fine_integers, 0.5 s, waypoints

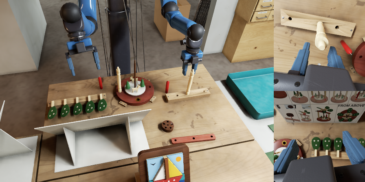R 607 -379 1180, 43 0 -90, 0 -100 0, 94. L 631 139 1019, 8 -2 -100, -19 -98 0, 40. Base. Camera 1321 -444 1735, -65 27 -71, 38 92 0
60714,-37876,117954,30645,60,6853,9400,63065,13910,101856,31155,-2986,1270,3984,0,0,0

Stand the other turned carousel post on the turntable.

60716,-37983,117897,30680,65,6739,9400,66589,13531,101856,31198,-3000,1310,3984,4,59,1
